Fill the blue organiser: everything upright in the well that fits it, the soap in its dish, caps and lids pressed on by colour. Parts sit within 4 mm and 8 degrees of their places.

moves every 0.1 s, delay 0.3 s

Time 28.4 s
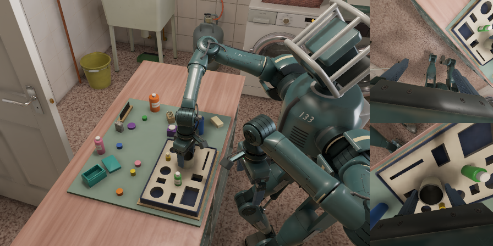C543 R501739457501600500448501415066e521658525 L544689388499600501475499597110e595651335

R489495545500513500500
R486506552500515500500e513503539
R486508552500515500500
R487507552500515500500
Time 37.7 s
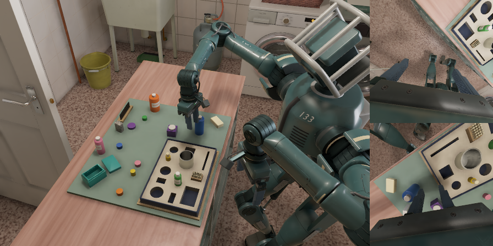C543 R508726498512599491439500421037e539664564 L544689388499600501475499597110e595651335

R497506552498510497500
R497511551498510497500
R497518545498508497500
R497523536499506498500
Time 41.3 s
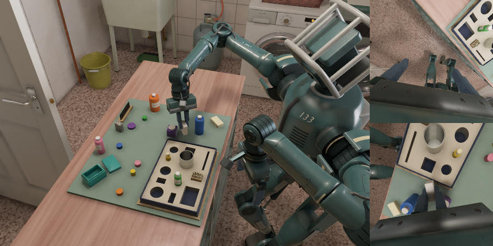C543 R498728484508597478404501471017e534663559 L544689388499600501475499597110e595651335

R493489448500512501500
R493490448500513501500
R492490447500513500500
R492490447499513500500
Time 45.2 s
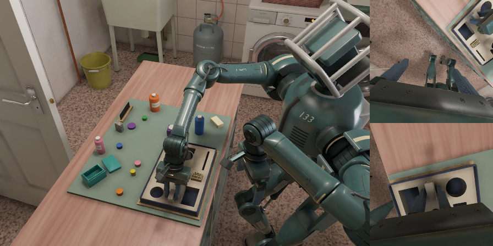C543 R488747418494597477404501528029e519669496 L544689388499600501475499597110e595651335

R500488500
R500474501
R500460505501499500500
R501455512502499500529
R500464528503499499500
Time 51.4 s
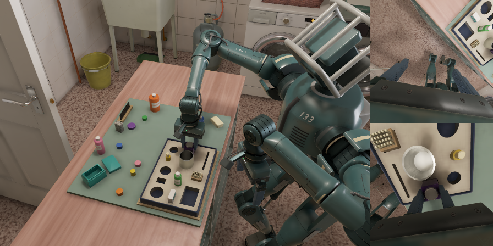C543 R505743474501600501404501528037e524663541 L544689388499600501475499597110e595651335

R500506500
R500506500
R499505500
R499505500
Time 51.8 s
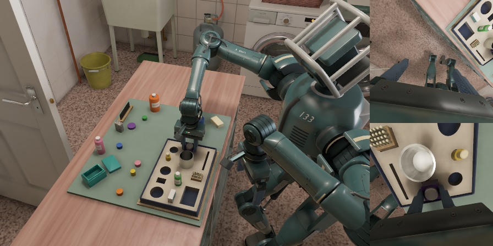C543 R505745474501600500404501528037e524664541 L544689388499600501475499597110e595651335

R500504500
hold
hold
hold
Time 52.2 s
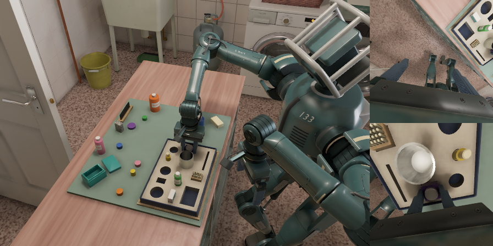C543 R504748474501600500404501528037e524665541 L544689388499600501475499597110e595651335

R500500500500500500512
hold
hold
hold
hold
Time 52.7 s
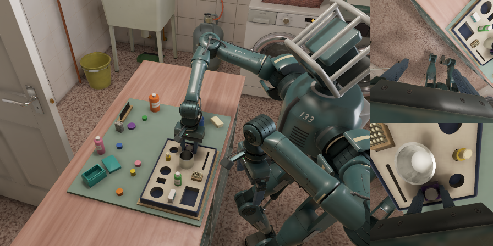C543 R504748474501600500404501528047e524665541 L544689388499600501475499597110e595651335

hold
R502493504e503493503
R504485510500500500509
R507478520500499500500
R510476529500497500500
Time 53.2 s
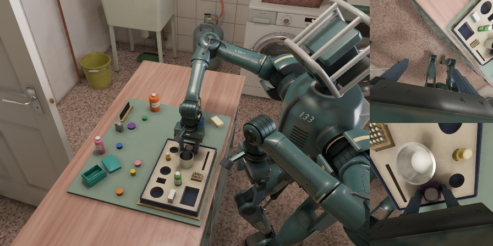C543 R505746475501600500404501528049e524664541 L544689388499600501475499597110e595651335

R512476536500497500500
R512477538500497500500
R513478539500497500500
R513479538501497499500
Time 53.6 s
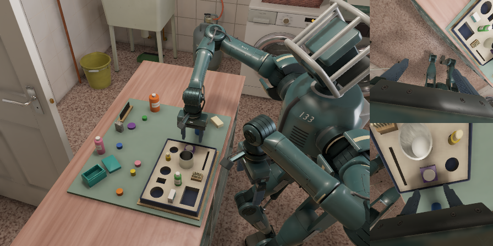C543 R509737486500600500403500525058e532661554 L544689388499600501475499597110e595651335

R511483534501497499500
R509489528
R506497519500499500500
R503503511500499500500
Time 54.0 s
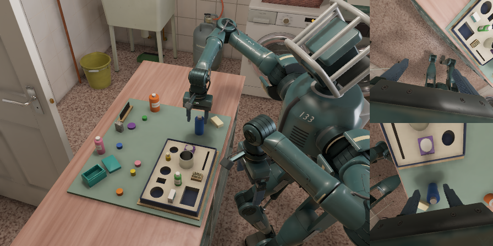C543 R514728502501600500402501521058e545663569 L544689388499600501475499597110e595651335

R502504505
hold
R500500500
hold
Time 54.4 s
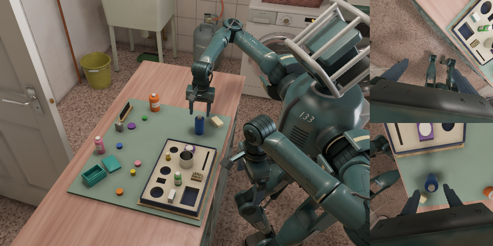C543 R516728507501600500402501519058e550666574 L544689388499600501475499597110e595651335

R499501500
R499508500e499499499
R500516500e498500498
R500521500
R500525500
R500522500
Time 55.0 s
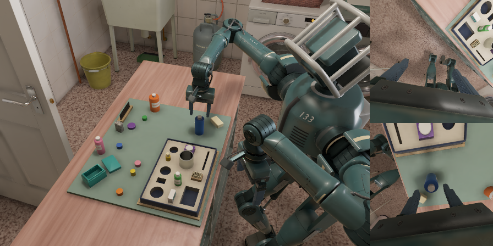C543 R515730508501600500402501519058e549666574 L544689388499600501475499597110e595651335

R500515500500500500477
R500508500
hold
R500501500
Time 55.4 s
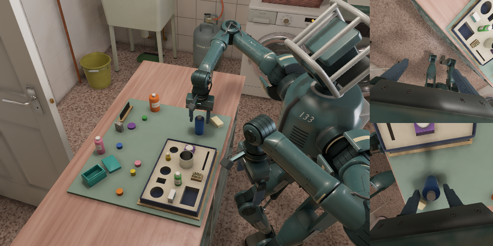C543 R516739508501600500402501519058e548668573 L544689388499600501475499597110e595651335

hold
hold
R500501500500500500494
hold
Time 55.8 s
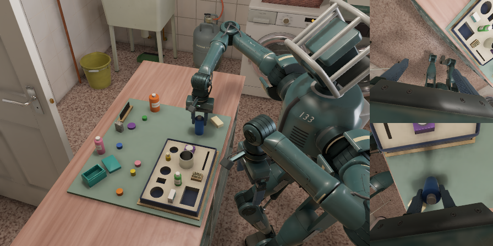C543 R516741508501600500402501519039e547668573 L544689388499600501475499597110e595651335

hold
R499490499
R497479495
R491471485
R485468474500499500500
R480471465e474475467
R477478460500499500500
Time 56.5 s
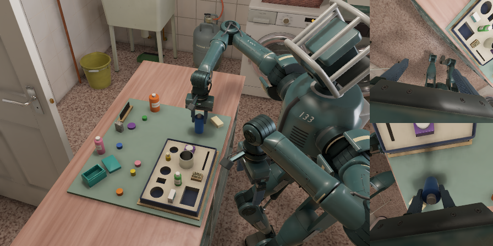C543 R515735506501600500402501519039e546666571 L544689388499600501475499597110e595651335

R475483458500498500500
R475486456
R475489456500499501500
R474490455500499501500
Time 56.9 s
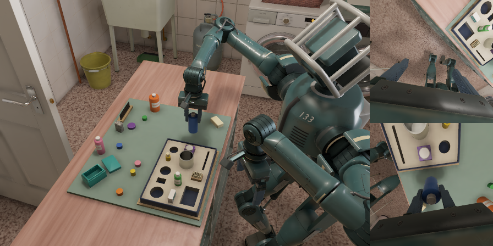C543 R506724491501600500402501518039e534656555 L544689388499600501475499597110e595651335

R473492455499498501500
R474495456e485498452
R474503457500499500500
R475511458500498500500
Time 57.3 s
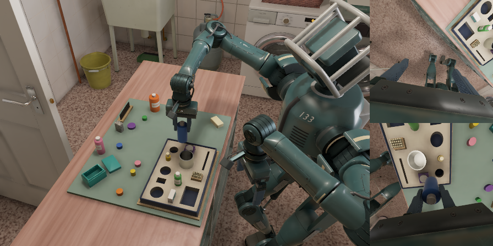C543 R493719469501600501401501515039e525654535 L544689388499600501475499597110e595651335

R480522467
R486530479
R492528490
R497521497
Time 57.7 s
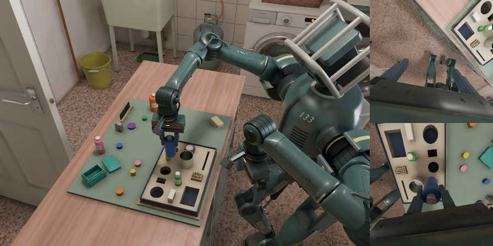C543 R483723451502600501401502513039e520658515 L544689388499600501475499597110e595651335

R499511500
hold
hold
hold
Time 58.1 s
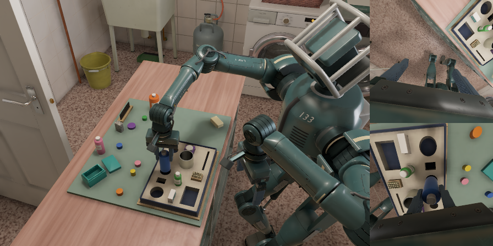C543 R481733448501600500401501513039e519663511 L544689388499600501475499597110e595651335

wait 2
R501501500
R501503500
R500505501
R500505501
R500505500
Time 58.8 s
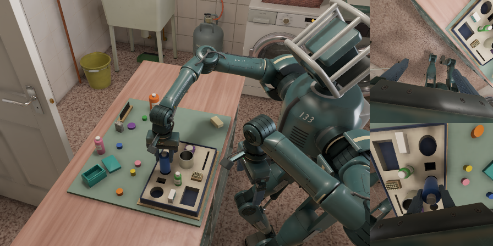C543 R481733449501600500401501513039e519664512 L544689388499600501475499597110e595651335

R500506500
R500506500
R500505500
R500505500
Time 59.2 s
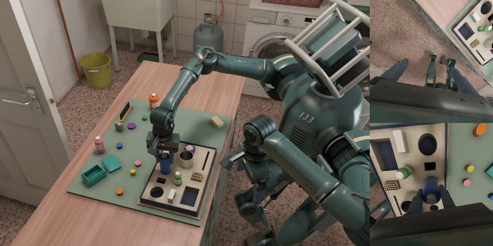C543 R481735449501600500401501513039e518665512 L544689388499600501475499597110e595651335

R500505500500500501500
R500506500
R500506500
hold
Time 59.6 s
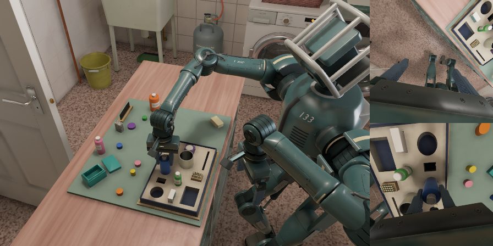C543 R481738449501600500401501513039e518666512 L544689388499600501475499597110e595651335

hold
R500501500500500500512
hold
R500500500
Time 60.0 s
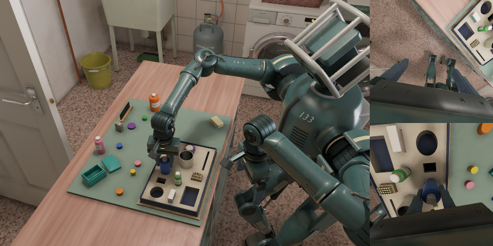C543 R481740449500600500401500513039e518667512 L544689388499600501475499597110e595651335

hold
hold
hold
R500492500
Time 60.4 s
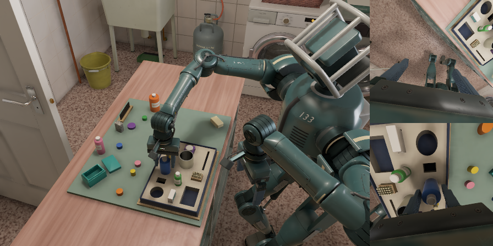C543 R481740449500600500401500513051e518667512 L544689388499600501475499597110e595651335

R500482500
R501473500
R500470500
R500474500
R500482500
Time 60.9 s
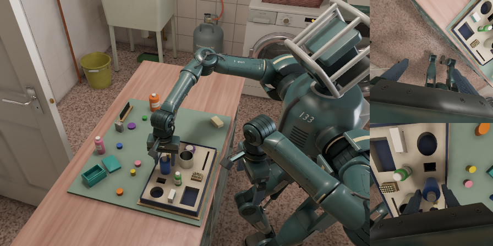C543 R481733449500600500401500513051e519663512 L544689388499600501475499597110e595651335

R500491500
hold
hold
hold
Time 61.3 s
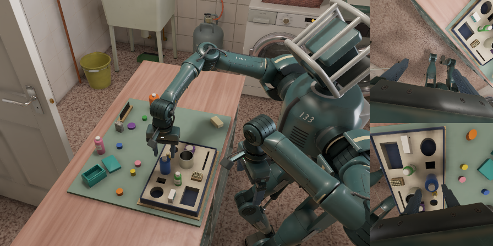C543 R481725449500600500401500513051e519660512 L544689388499600501475499597110e595651335

B500500503
B500500511
B500500523
B500500536
B500500547
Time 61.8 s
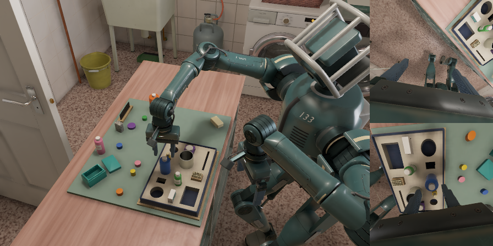C543 R481725447500600500401500512051e519660511 L545689387499600501474499597110e597651334

B500500556
B500500564
B500500571
B500500576
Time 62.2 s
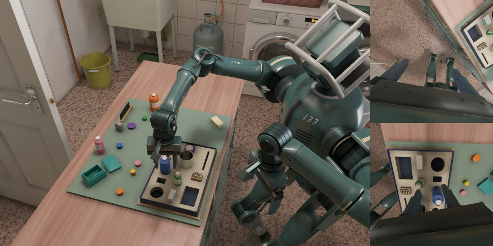C543 R484725428500600500400500498051e513660497 L555689378499600501462499592110e614651332

B500500577
B500500577
B500500575
B500500570
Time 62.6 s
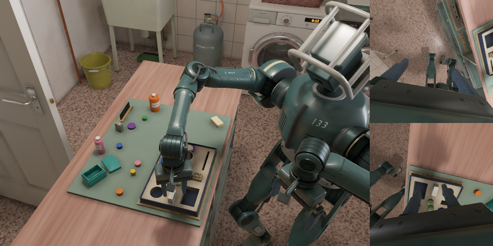C543 R497725395500600501404500473051e507660472 L578689364499600500440499580110e642651334

B500500564
B500500555
B500500546
B500500535
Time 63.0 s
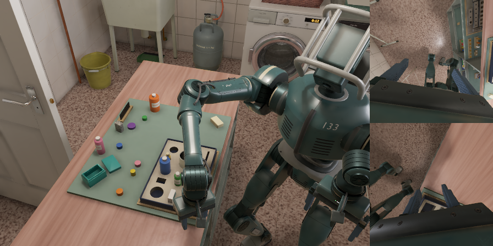C543 R511725374500600501410500456051e507660448 L596689358499600500426499567110e668651342

B500500523
B500500511
hold
hold
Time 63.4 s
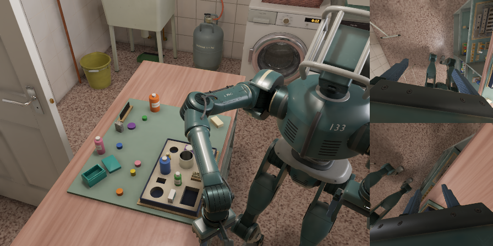C543 R521725362500600501416500446051e509660435 L608689356499600500419499559110e681651348

hold
hold
R497492505500501500500
R492484513500502500500
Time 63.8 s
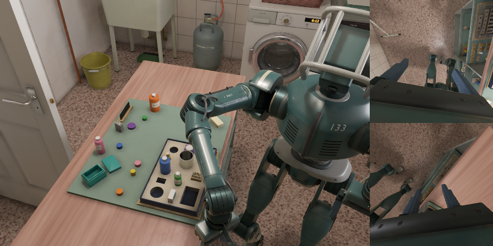C543 R521725362500600500416500446051e509660435 L608689356499600500419499558110e682651348

R484485526500505500500
R477492538500508500500
R473498544500509500500
R472500545500509500500
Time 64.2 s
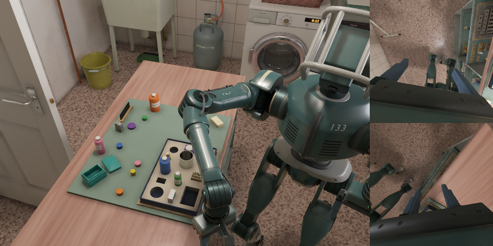C543 R516720370500600500413500451051e506657441 L608689356499600500419499558110e682651348

R471503546501510500500
R471504545501510500500e486501545
R471505546501510500500e489502546
R472504546500510500500e491506546
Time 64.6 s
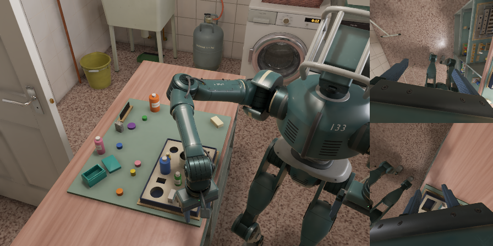C543 R506720387500600500407500462051e496657461 L608689356499600500419499558110e682651348

R472505546500510500500e494508547
R471505546500510500500
R472505545501510499500
R472504545501510500500
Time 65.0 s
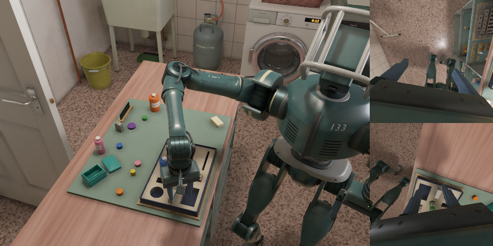C543 R493722407500600500403500477051e492659482 L608689356499600500419499558110e682651348

R471504546501510500500
R471505546500510500500
R471505546500510500500
R471505546501510500500
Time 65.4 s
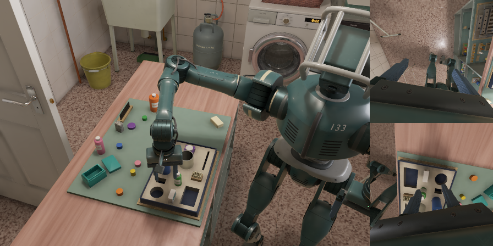C543 R479724429501600500400501493051e492666500 L608689356499600500419499558110e682651348

R472504545501510500500
R472504545500510500500
R471505546500510501500
R471505546501510501500
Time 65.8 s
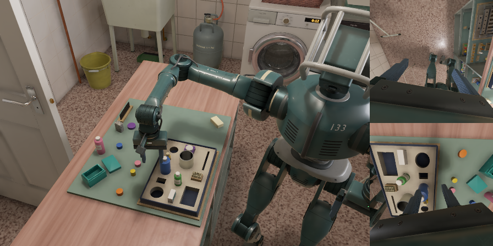C543 R468726446501600500400501506051e496674515 L608689356499600500419499558110e682651348

R472505545501510500500
R472505545500510500500
R472505546500509500500
R472505546501509500500
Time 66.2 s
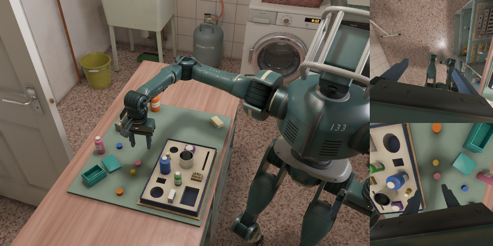C543 R454728468501600500403501523051e501681525 L608689356499600500419499558110e682651348

R472505546501510500500
R472505545500510500500e502505502
R472507545500510501500
R472509544500510501500
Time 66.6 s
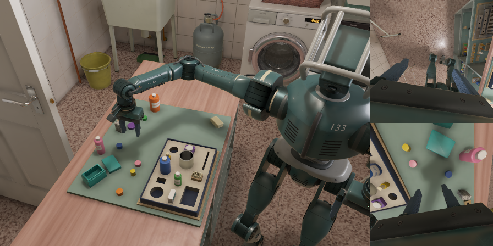C543 R443730486501600500406501535051e504683529 L608689356499600500419499558110e682651348

R474511540501509500500
R478515534501507500500
R485516521500505501500
R492516510
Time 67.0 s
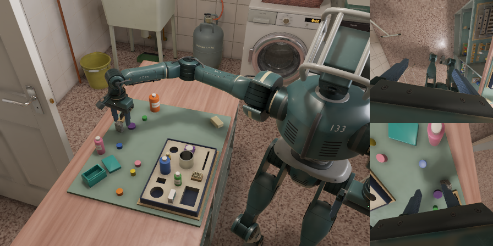C543 R431735507502600500413501550051e503683527 L608689356499600500419499558110e681652348

R497510503
hold
hold
hold
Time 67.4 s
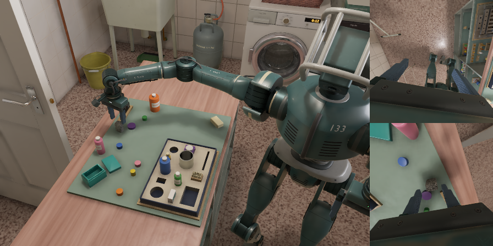C543 R428740511501600500415501553051e501682525 L608689356499600500419499558110e681652348

R500509499
R500518500
R500521500
R500517500500500500475
R500510499e498496497
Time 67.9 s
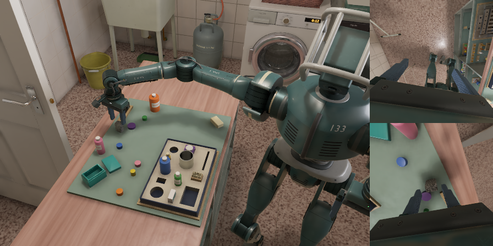C543 R428744511501600500415501553051e501683525 L608689356499600500419499558110e681652348

R500504500
hold
hold
hold
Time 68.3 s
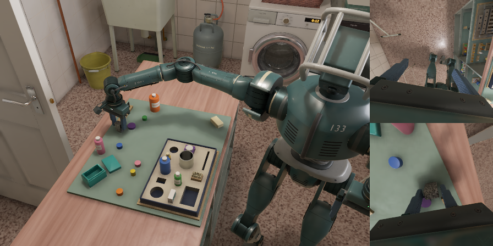C543 R428748511501600500415501553036e500682524 L608689356499600500419499558110e682651348

R500501500500500500493
R500501500501500500504
hold
R500501500500500500500
hold
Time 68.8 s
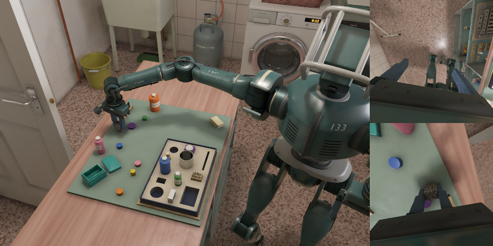C543 R428748511500600500415500553031e500682524 L608689356499600500419499558110e682651348

R500499500
R503491496
R506481490
R514476478500499500500
